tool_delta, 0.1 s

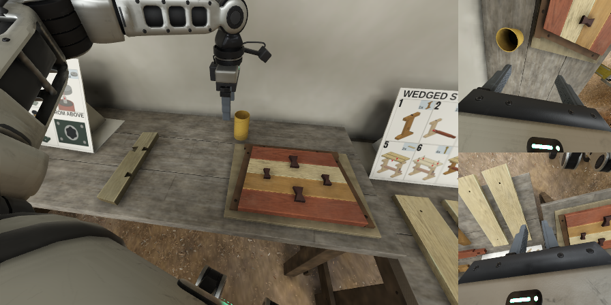R 441 267 75, 0 100 1, -99 0 13, 29. L -1 279 434, 0 100 0, -12 0 -99, 90. Base. Head 24 48. Camera 1242, 0 74 67, 100 0 0

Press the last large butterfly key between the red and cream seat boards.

R500500500 L481494493500499500500 B500500500
